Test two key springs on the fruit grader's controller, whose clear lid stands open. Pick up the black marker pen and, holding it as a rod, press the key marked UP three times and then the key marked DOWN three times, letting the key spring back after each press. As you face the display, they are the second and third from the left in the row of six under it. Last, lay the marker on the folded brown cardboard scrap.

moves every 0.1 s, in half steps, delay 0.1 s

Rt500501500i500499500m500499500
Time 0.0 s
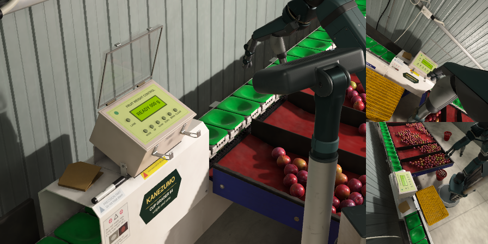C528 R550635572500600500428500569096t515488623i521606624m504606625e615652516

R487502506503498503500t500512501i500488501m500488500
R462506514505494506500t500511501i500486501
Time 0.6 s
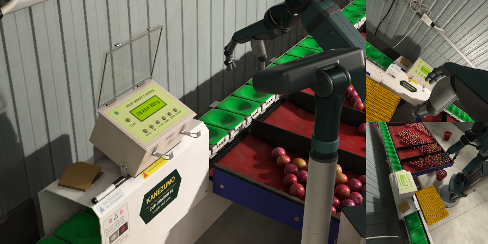C528 R535638578492600506424490564066t515507625i521586625m504588625e613651518

R406540532510490515500t500511500i500488500m500488500
R406548529510492515500t500510500i500488500m500488500
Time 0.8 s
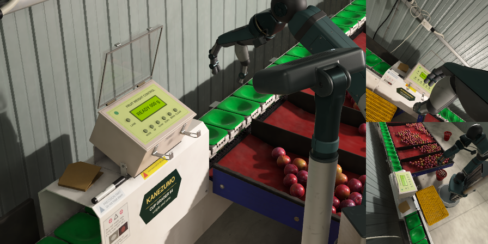C528 R525642582487599509422484561051t515513625i521578625m504581625e612651520

R410556525508492515500t500509500i500495500m500489500
R415562521506494513500t500504500i500496500m500495500
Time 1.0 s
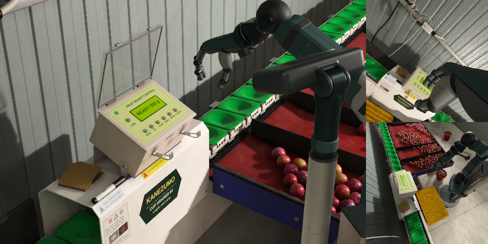C528 R515647585482598512421478558038t515520625i521571625m504573625e611650521

R416570520505494512500t500503500i500498500m500496500
R419574517505494512500t500500499i500499500m500499500
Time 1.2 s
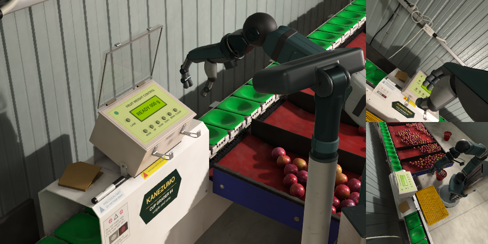C528 R506654588478597513421474556032t515522625i521569625m504570625e609650523

R422578515504494510500t501509498i500494499m500496499
R425580512501496507500t500501500i500499500m500499500
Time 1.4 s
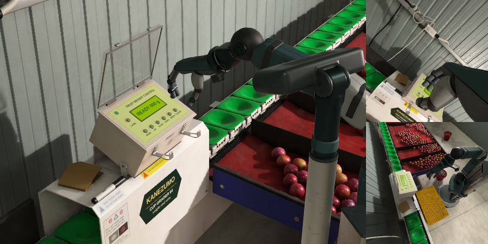C528 R498661589474596514421470554030t515523624i521568625m504568625e607650524

R425582512500496506500t500508499i500494499m500497499
R425582512500496506500t499498501i500502500m500501500
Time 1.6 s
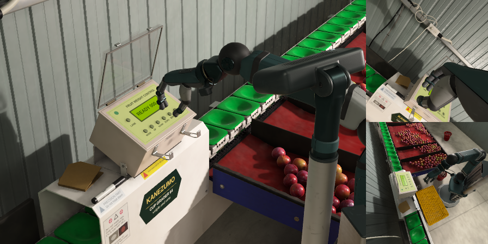C528 R490670591472595514421469552025t516527624i521566625m504567625e604650526

R427582513501496504500
R427580513501496504500t500497501
